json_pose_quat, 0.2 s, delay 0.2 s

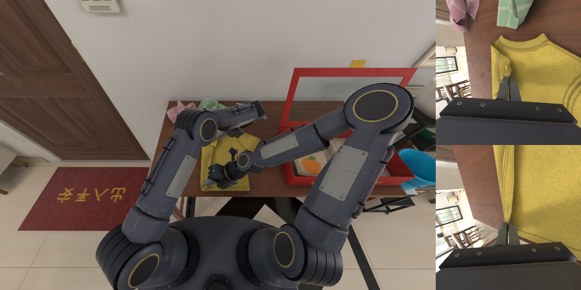R 304 44 24, 0 67 -74, -1 -74 -67, 3. L 540 -1 26, 0 67 -74, -1 -74 -67, 3. Base. Head 0 54. Camera 46 -1 648, 58 0 -81, 0 -100 0
{"right": {"position": [0.304, 0.044, 0.024], "rotation": [0.357, -0.934, 0.003, -0.001], "gripper": 0.003}, "left": {"position": [0.540, -0.001, 0.026], "rotation": [0.360, -0.933, 0.005, 0.000], "gripper": 0.003}, "base": [0.000, 0.000, 0.000], "head": [0.001, 0.948]}

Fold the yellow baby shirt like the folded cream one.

{"right": {"position": [0.304, 0.045, 0.024], "rotation": [0.358, -0.934, 0.004, -0.001], "gripper": 0.000}, "left": {"position": [0.540, 0.000, 0.025], "gripper": 0.002}, "head": [0.003, 0.948]}
